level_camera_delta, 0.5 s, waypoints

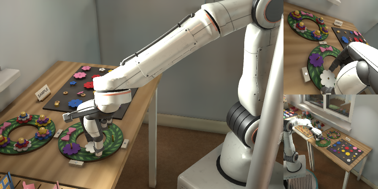R -158 638 768, -1 100 0, -46 0 89, 31, tips 21 30 177, 21 103 178, 9 62 99, -14 58 88, -31 57 80. Base. Camera 683, -1 52 86, 100 2 0

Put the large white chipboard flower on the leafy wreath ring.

R500521500500500500485t500505499i500496499m500500501r500500500l500500500 B500500500
